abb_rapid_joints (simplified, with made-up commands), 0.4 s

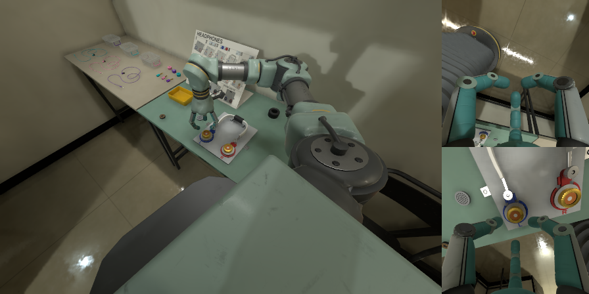R joints 75 54 -77 108 -136 114 53, 466 -293 103, 0 0 -100, -78 62 0, 51, tips 0 -33 146, 29 17 146, -29 17 146. L joints 74 80 -60 134 -127 128 74, 314 370 200, 0 0 -100, 42 91 0, 22, tips 0 19 133, 17 -10 132, -17 -9 133. Torso joints 360. Base. Head -41 55. Camera 79 -46 583, 42 -37 -82, -66 -75 0
T_ROB_R: MoveAbsJ [74.7,54.3,-76.6,108.1,-136.0,114.4,53.2], v10, fine, tool0;
T_ROB_R: g_MoveTo 50.5;
T_ROB_R: Set_thumb [0.0,-33.2,146.2];
T_ROB_R: Set_index [28.6,16.8,146.3];
T_ROB_R: Set_middle [-28.9,16.8,146.4];
T_ROB_L: MoveAbsJ [74.2,80.3,-60.1,134.5,-127.3,127.6,73.7], v10, fine, tool0;
T_ROB_L: g_MoveTo 22.2;
T_ROB_L: Set_thumb [0.0,19.1,132.6];
T_ROB_L: Set_index [16.7,-9.5,132.4];
T_ROB_L: Set_middle [-16.7,-9.3,132.9];
Set_torso [360.4];
Set_base [0.0,0.0,0.0];
Set_head [-41.2,55.4];

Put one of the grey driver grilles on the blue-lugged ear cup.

T_ROB_R: MoveAbsJ [74.8,54.3,-76.7,108.0,-135.9,114.5,53.0], v10, fine, tool0;
T_ROB_R: g_MoveTo 82.5;
T_ROB_R: Set_thumb [0.0,-55.2,150.2];
T_ROB_R: Set_index [48.7,27.9,150.3];
T_ROB_R: Set_middle [-48.9,27.8,150.4];
T_ROB_L: g_MoveTo 22.4;
T_ROB_L: Set_thumb [0.0,18.1,132.7];
T_ROB_L: Set_index [16.8,-9.6,132.4];
T_ROB_L: Set_middle [-16.4,-9.1,132.8];
Set_base [-0.1,0.0,0.0];
Set_head [-41.0,55.4];
